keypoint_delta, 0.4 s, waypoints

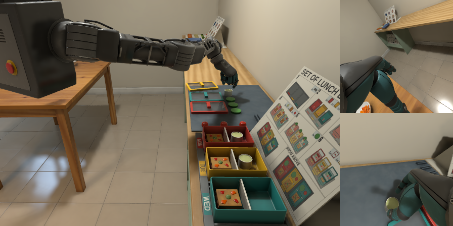R 292 426 1175, 12 96 25, 69 10 -71, 29, tips 15 17 124, 15 77 125, 6 43 74, -10 41 66. L -632 258 1333, 0 100 0, -49 0 -87, 96, tips 15 12 123, 21 -106 124, 4 -106 125, -13 -107 122. Base. Camera 495, -1 44 90, 100 3 0

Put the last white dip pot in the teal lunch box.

R501531499495500504502501497t500498500i500502500m500500500r500500499 L500500500 B500500500
